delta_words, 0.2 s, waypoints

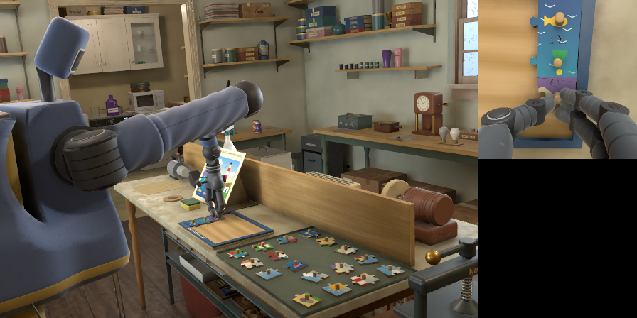R -137 616 1975, 1 100 2, -44 -2 90, 2, tips 0 -14 176, 15 12 178, -15 7 177. Base. Camera 656, -2 20 98, 100 8 0

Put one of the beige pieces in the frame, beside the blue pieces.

R down 3 near 1 open 4t500497500i500502500m500503500 B500500500
